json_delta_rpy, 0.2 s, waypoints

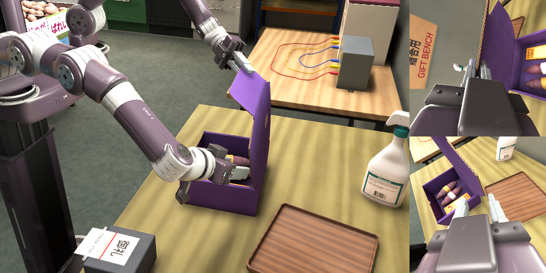R 679 -194 1106, 39 77 -50, 89 -46 0, 48. L 634 108 1227, 72 -61 -34, -44 -2 -90, 14. Base. Camera 833 -945 1659, -25 82 -52, 95 30 2

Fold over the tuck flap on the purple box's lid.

{"right": {"position": {"x": -0.5, "y": -0.1, "z": 0.1}}, "left": {"position": {"x": -0.1, "y": 0.0, "z": -0.4}, "rotation": {"roll": 0.0, "pitch": -0.4, "yaw": 0.1}, "grip": 0.16}, "base": {"forward": 0.1, "left": -0.2, "turn_left": 0.0}}
